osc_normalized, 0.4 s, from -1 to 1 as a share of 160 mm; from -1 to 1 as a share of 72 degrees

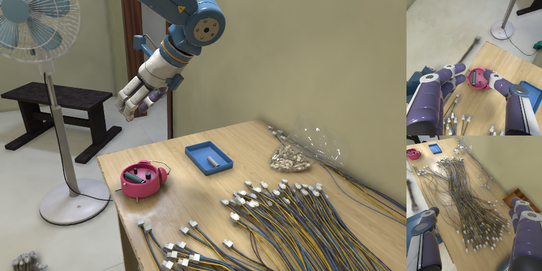R 609 -292 373, 48 56 -67, 84 -52 17, 126, tips 0 -75 146, 12 74 147, -12 74 147. L 522 508 213, -38 44 -82, 86 49 -13, 32, tips 0 25 146, 12 -24 147, -12 -24 147. Camera 365 -32 458, 45 75 -48, 87 -49 5

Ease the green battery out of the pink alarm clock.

[0.000, 0.000, 0.000, 0.000, 0.000, 0.000, -1.00, 0.000, 0.000, 0.000, 0.000, 0.000, 0.000, 0.000, 0.000, 0.000, -0.015, -0.011, -0.013, 0.008, -0.003, 0.035, 0.50, 0.000, 0.000, 0.000, 0.000, 0.000, 0.000, 0.000, 0.000, 0.000]
